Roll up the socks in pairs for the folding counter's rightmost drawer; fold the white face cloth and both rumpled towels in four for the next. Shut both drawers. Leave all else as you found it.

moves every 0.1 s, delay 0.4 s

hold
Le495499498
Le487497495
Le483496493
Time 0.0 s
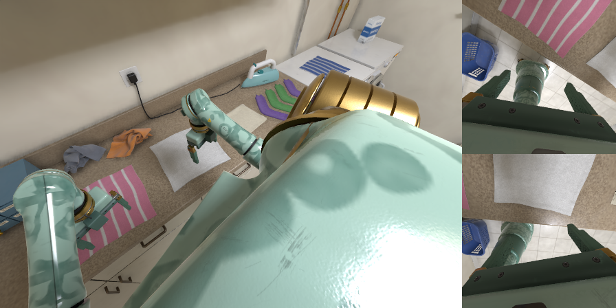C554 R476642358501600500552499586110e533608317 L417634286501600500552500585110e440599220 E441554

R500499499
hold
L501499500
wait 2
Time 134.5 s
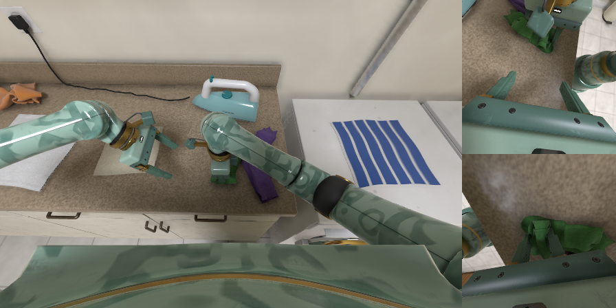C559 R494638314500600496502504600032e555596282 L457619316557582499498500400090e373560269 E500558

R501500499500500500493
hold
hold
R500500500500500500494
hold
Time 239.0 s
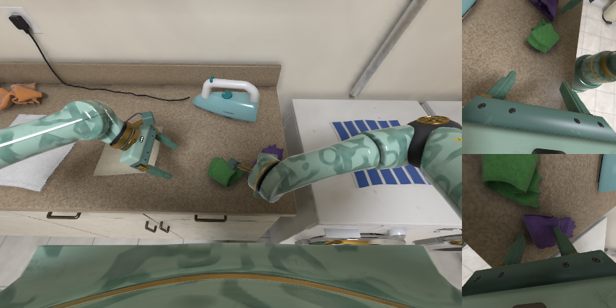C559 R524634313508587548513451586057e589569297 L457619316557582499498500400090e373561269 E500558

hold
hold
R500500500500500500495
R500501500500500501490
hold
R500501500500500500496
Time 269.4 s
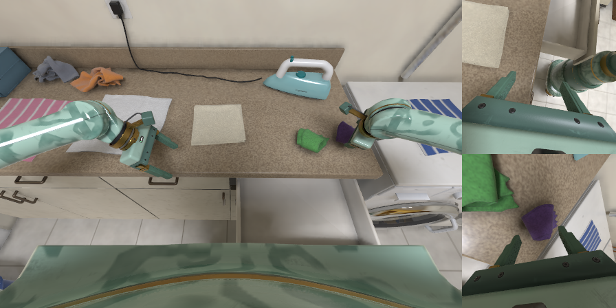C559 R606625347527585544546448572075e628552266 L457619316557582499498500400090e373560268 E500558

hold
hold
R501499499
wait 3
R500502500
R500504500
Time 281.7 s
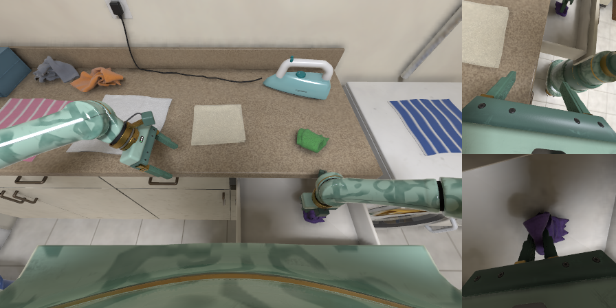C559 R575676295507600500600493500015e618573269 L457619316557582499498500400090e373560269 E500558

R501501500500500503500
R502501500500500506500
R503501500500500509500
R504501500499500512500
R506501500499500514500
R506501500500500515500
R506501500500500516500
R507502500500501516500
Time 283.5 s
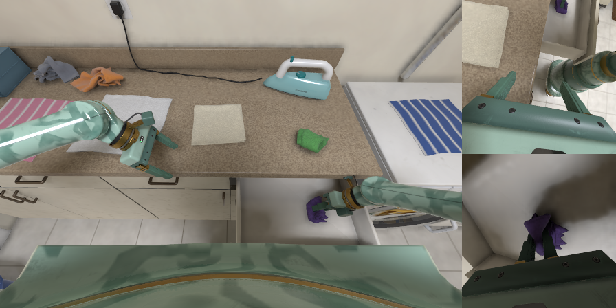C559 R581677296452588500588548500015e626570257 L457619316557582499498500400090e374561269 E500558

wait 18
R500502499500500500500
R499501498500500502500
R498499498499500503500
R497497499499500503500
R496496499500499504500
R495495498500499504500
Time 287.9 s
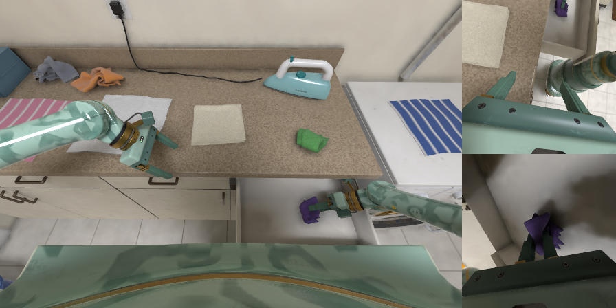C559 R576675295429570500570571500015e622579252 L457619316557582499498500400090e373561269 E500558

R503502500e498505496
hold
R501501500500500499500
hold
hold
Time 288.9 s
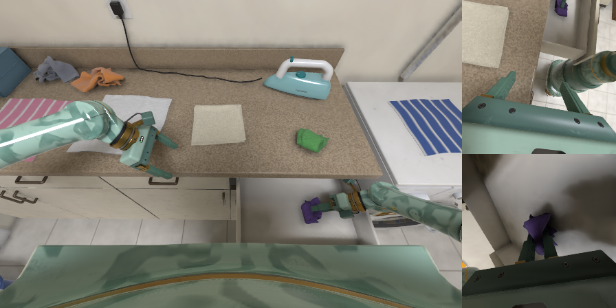C559 R578677295429571500571571500021e621580252 L457619316557582499498500400090e374561269 E500558

R505505499500500490506
R506505499500500490500
R506506499500500490507
R505505499500500490500
R505506499500500490506
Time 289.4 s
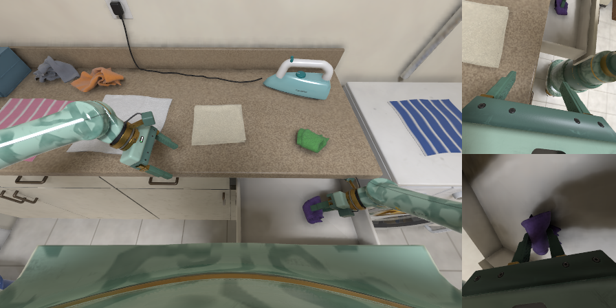C559 R580676296443582500582557499036e625575253 L458619316557582499498500400090e374561269 E500558

R506505499500500490500
R505505499500500491500
R503505499500500494500
hold
R501503499
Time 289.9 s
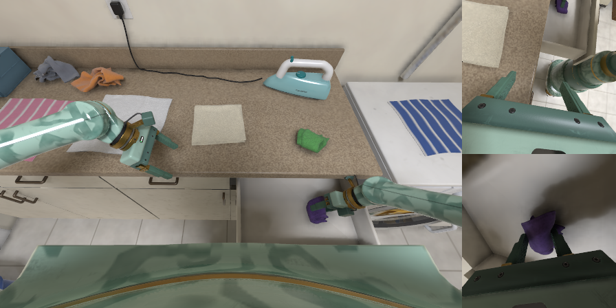C559 R583677296458591500591542499046e626571255 L458619316557582499498500400090e374561269 E500558

hold
hold
R501500499
R502497499500500499500
R503493499500500498500
R504488500500500497500
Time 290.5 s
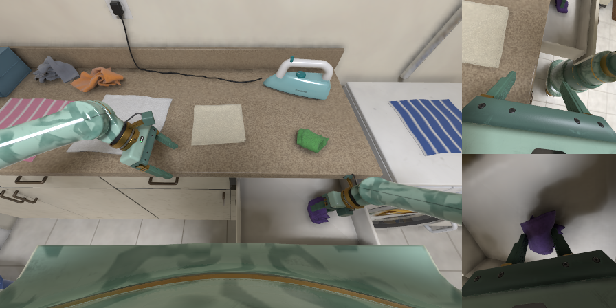C559 R583677296463593500593537499047e626570256 L457619316557582499498500400090e374561269 E500558

R504484500500499496500
R502483499500499496504
R500484499500499494500
R497486498500499492504
R494486498500499491500
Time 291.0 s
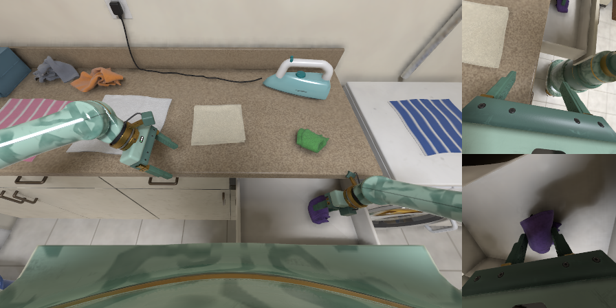C559 R585673295467595500595533500047e628567255 L457619316557582499498500400090e373561269 E500558

R493486498500499491504
R492486498500499490500
R493486498500499489504
R493487498500499490500
R493488499500499491500
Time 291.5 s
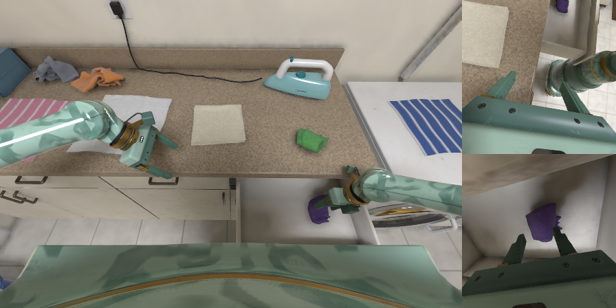C559 R583665295481598500598519501059e630563255 L457619316557582499498500400090e373561269 E500558

R495491499500499493500
R497493499501499495500
R498496499
R499498500500500499500
hold
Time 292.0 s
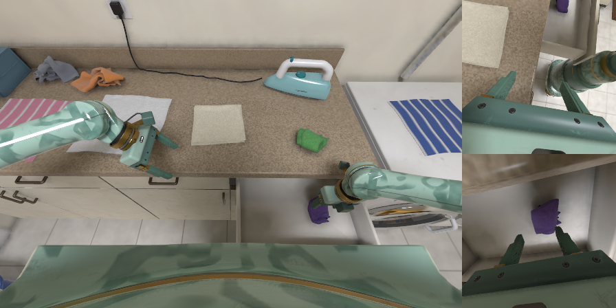C559 R580658294498600500600502503063e629563258 L457619316557582499498500400090e373561269 E500558

R500500500
hold
hold
R500500499
R500501498
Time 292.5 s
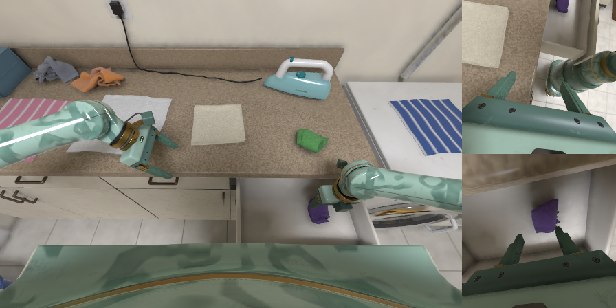C559 R579657294500600500600500503063e628563258 L457619316557582499498500400090e373561269 E500558

hold
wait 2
R499494501500499500503
R499487501500499499504
R498478501500498498500
R498472501500497498500
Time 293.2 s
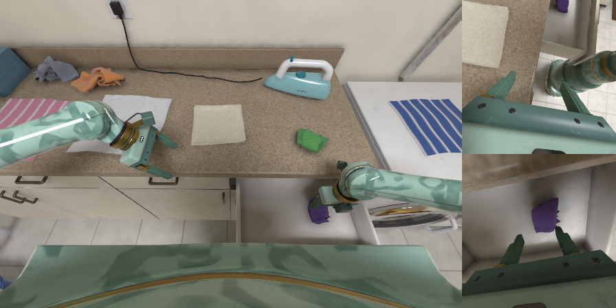C559 R579658294500600500600500503063e628563258 L457619316557582499498500400090e373561269 E500558

R498468501500496498500
R497466501500495497504
R497464502500495497500e503485504
R497464503500496497500
R496467504500495496500
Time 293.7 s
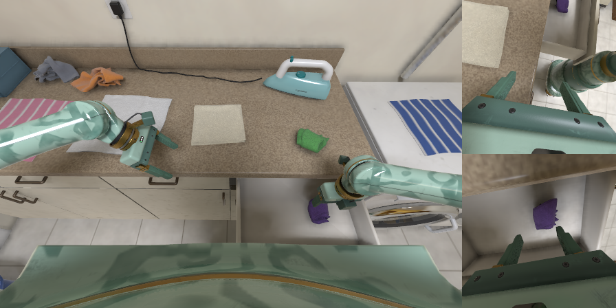C559 R579648294502600501600498507067e630559258 L457619316557582499498500400090e373561269 E500558

R496471507500493496500
R494477513501491495500
R493483519502489494503
R491488524503487493500
R490491527503486492500
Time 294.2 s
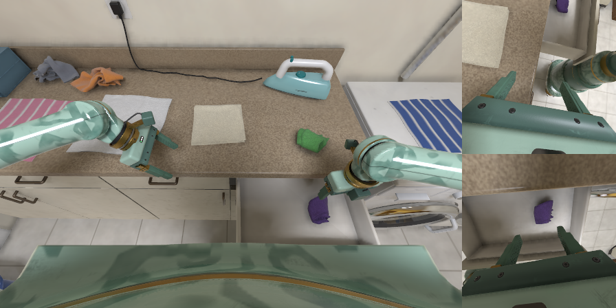C559 R577630296508600502598492516071e631552260 L457619316557582499498500400090e373561269 E500558

R490492527504486492500
R490492528504486492500
R490492528504485492500
R490493528504485492500
R493495529505485493500
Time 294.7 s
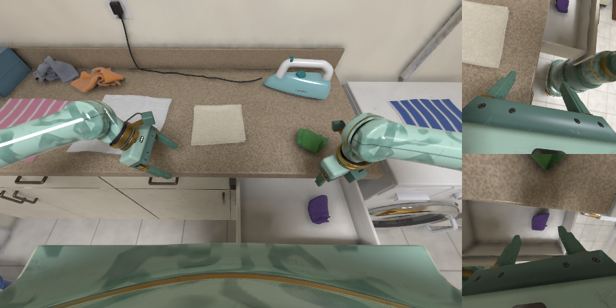C559 R573622308518598509591480537074e625554272 L457619316557582499498500400090e373560269 E500558

R495499530505486493500
R499503531505486494500
R503508532506486494500
R506510531506486495500
R506511528506488495500
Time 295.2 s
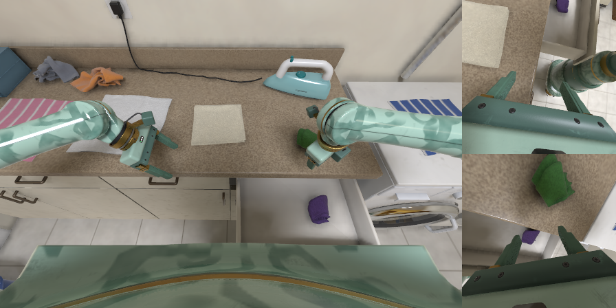C559 R568619323527594522574465557074e617556282 L457619316557582499498500400090e374560268 E500558

R505509522505490497500
R504507515504493498500
R503503508
hold
hold
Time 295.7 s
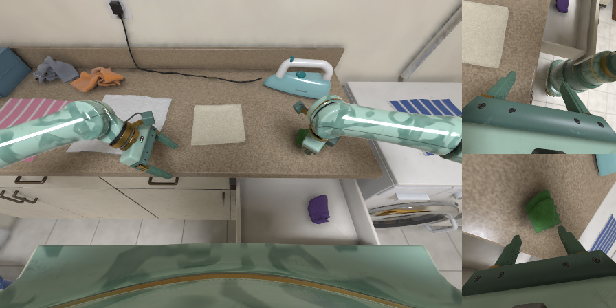C559 R570624338530588536555453569074e614560283 L457619316557582499498500400090e373560269 E500558

R500500499500500500500
hold
R500502500
R500504501
R501506502
R502508502
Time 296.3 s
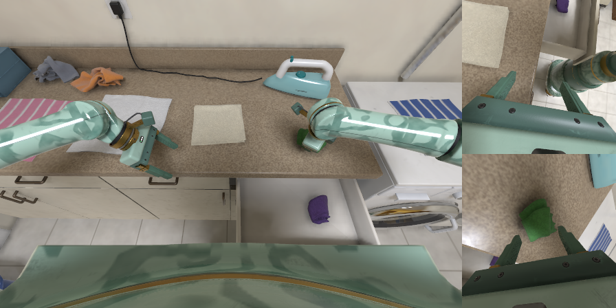C559 R571625341530587540551450570074e614560283 L457619316557582499498500400090e373561269 E500558

R502511502
R501512502
R501511502501500500500
R501509502
R501507502
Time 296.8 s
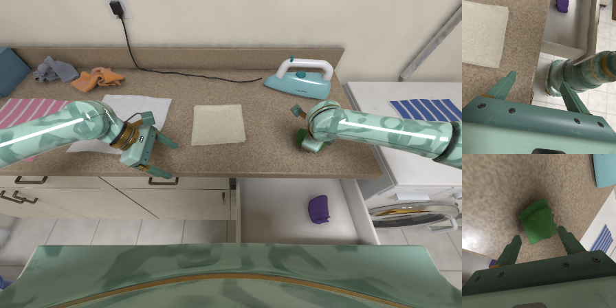C559 R572629342530587540551450570074e614562283 L457619316557582499498500400090e373561269 E500558

R501505501
hold
R500501500
R500500500
hold
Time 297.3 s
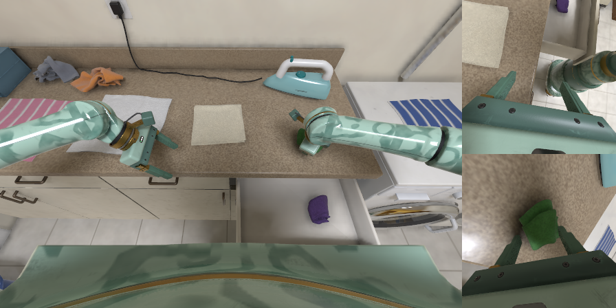C559 R572634344530587540551450570074e613564283 L457619316557582499498500400090e373560269 E500558

hold
hold
R500499500
hold
R500499500
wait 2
R500500500500499500493
R500501499500499500487
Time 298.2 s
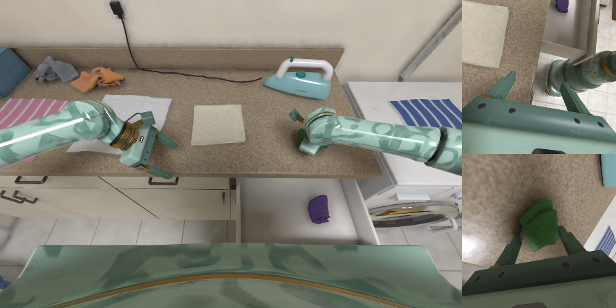C559 R572634344530587540551450570074e613564283 L457619316557582499498500400090e373561269 E500558

R501502499
R501502499500500500493
R500502500
R500502500500500500494
R500502500
R500501500500500500490
R500501500500500500490
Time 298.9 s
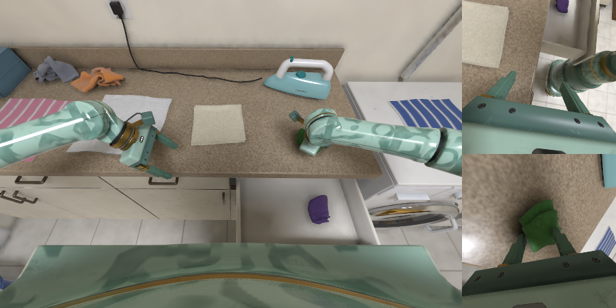C559 R572635344529587541551450570054e613565283 L457619316557582499498500400090e373561269 E500558

R500501500500500500495
R500502500
R500502500500500500490
hold
R500501500500500500490
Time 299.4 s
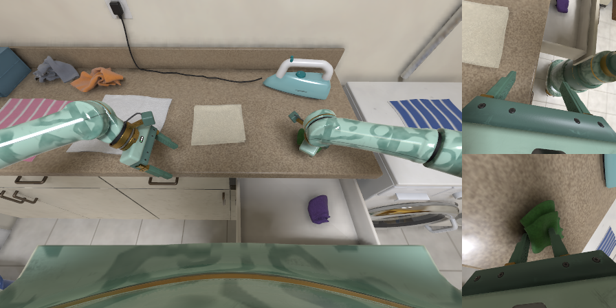C559 R572636344529587540551450570038e612565283 L457619316557582499498500400090e373561269 E500558

R500502500
R500502500500500500490
R500502500500500500490
R500502500500500500492
hold
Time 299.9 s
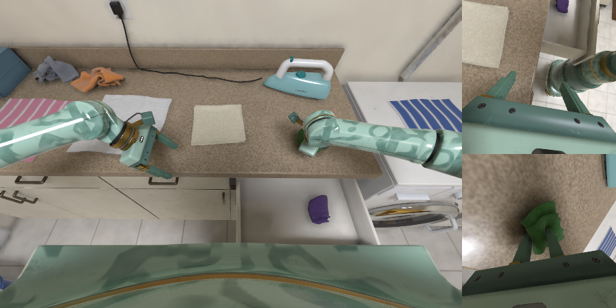C559 R572637344529587540551450570029e612566283 L457619316557582499498500400090e373561269 E500558

hold
hold
hold
hold
hold
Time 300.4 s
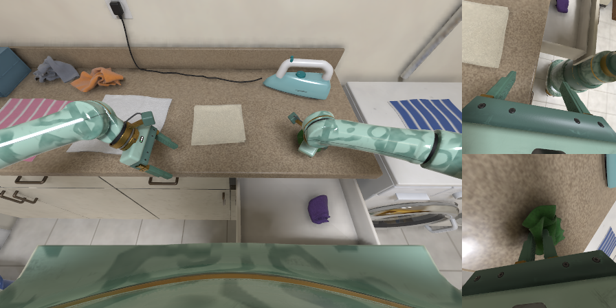C559 R572637344530586541551449570015e612566283 L457619316557582499498500400090e373561269 E500558

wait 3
R500499499498501501500
R500495499497501502500
R501489499496502504500
R501485499494503505500
R500482499493504505500e503485504
R499480498493504505500
R498481496494505505500
R496483493494506506500
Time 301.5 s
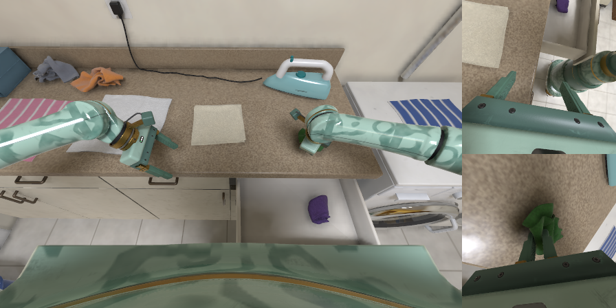C559 R573633344527590535555456571014e613563283 L457619316557582499498500400090e373560268 E500558

R493484490494508506500
R492485487494509506500
R490486486494510506500
R490487485495510506500
R489487485495510505500
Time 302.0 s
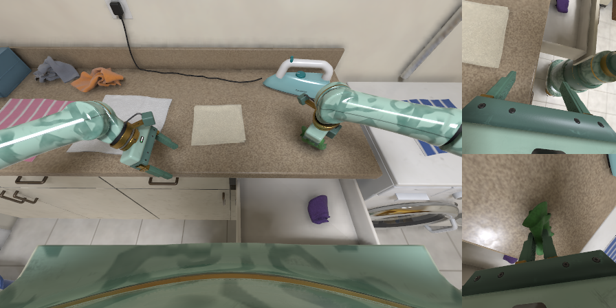C559 R571624341520595522566470569014e614557284 L457619316557582499498500400090e373561269 E500558

R489488484494510505500
R489488485494510506500
R491489487495509505500
R493491490497507504500
R495494493498505503500
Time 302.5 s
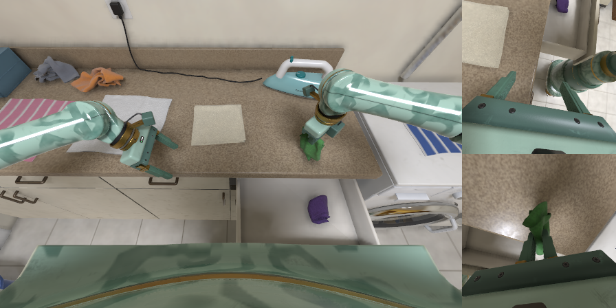C559 R565618334513599510580483558014e615553285 L457619316557582499498500400090e373561269 E500558

R497497496
hold
R500499499
hold
hold
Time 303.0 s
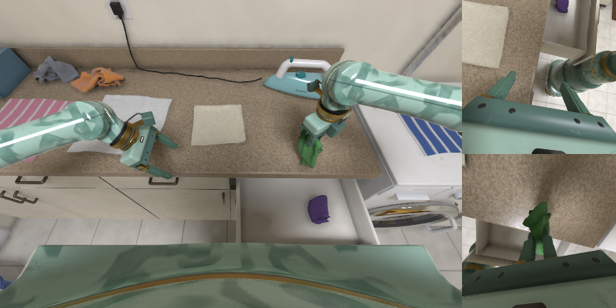C559 R562614329507600504587492549014e616551285 L457619316557582499498500400090e373561269 E500558

hold
hold
R498501496499502502500
R496502491499504503500
R494503485498506505500
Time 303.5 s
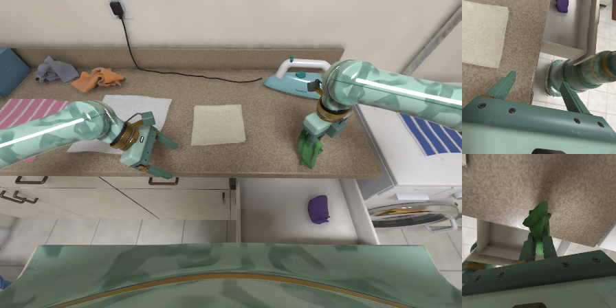C559 R562614329507600504587492549014e616551285 L457619316557582499498500400090e373561269 E500558

R491504481498507507500
R489504478497509508500
R489505477497510508500
R488505476497510509500
R488505476497510509500
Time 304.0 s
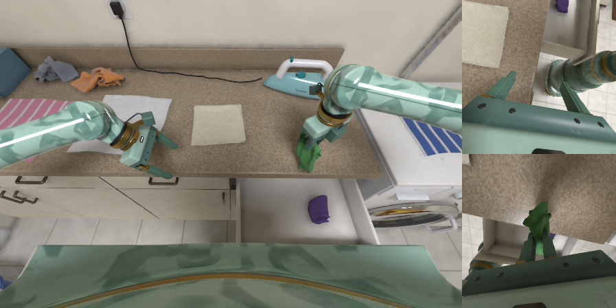C559 R559615324501600502590499543014e618552282 L457619316557582499498500400090e373561269 E500558

R488505476497510509500
R489505476497510509500
R488505476497510509500
R489505477497510509500
R490507480498509508500
